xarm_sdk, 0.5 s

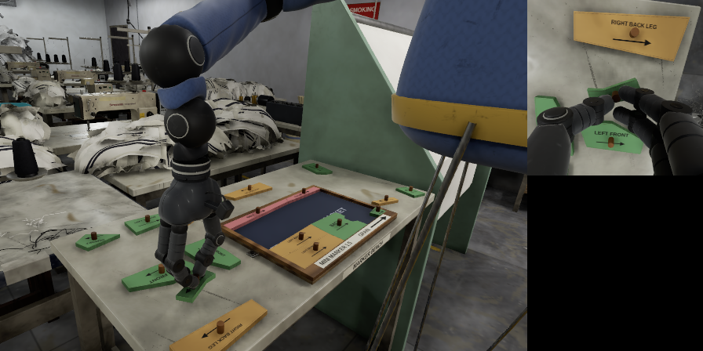R 445 197 69, 0 0 -100, 0 100 0, 1, tips 0 -12 177, 15 13 179, -15 8 177. Base. Camera 47 505 427, 59 -73 -33, -76 -64 5
arm.set_servo_cartesian([444.6, 197.3, 69.3, 179.8, -0.1, 179.8])
arm.set_gripper_position(4)
arm.move_thumb(0.0, -12.5, 176.8)
arm.move_index(15.2, 13.4, 179.2)
arm.move_middle(-15.2, 8.1, 177.4)
base.move(0.0, 0.0, 0.0)

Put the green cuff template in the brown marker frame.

arm.set_servo_cartesian([444.0, 190.9, 81.6, 180.1, 0.1, 181.6])
arm.set_gripper_position(0)
arm.move_thumb(0.0, -8.5, 175.4)
arm.move_index(15.2, 8.1, 177.5)
arm.move_middle(-15.2, 7.7, 177.3)
